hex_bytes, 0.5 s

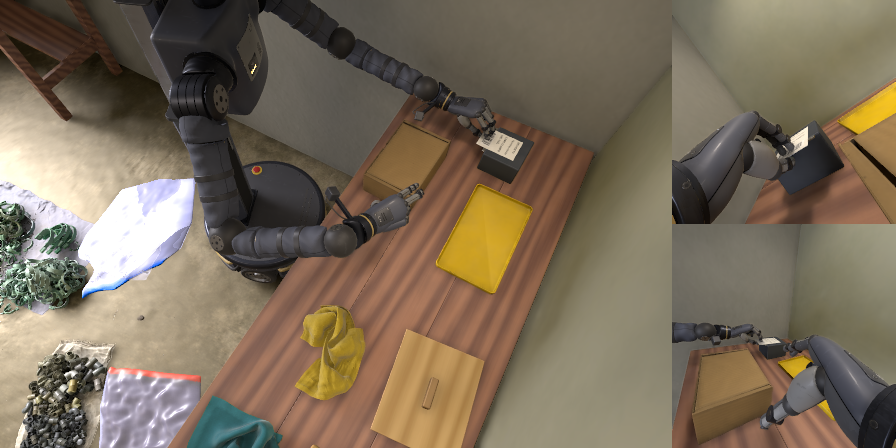R 123 944 559, 26 70 66, 88 -45 14, 96, tips 15 -12 123, 24 106 124, 6 106 125, -10 41 66, -22 39 59. L 412 1034 826, 61 68 -40, -57 73 38, 7, tips 15 -35 125, 24 -56 126, 6 -57 126, -10 -40 66, -21 -39 59. Base. Camera 1915, -2 89 46, 100 3 0

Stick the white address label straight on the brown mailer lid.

800800800800800800000800800800800800800800800800800800800800800800800800800800800800FFF81D7037917E486A7C87F48837BC8017F97DF7FD7FA7DF800800800
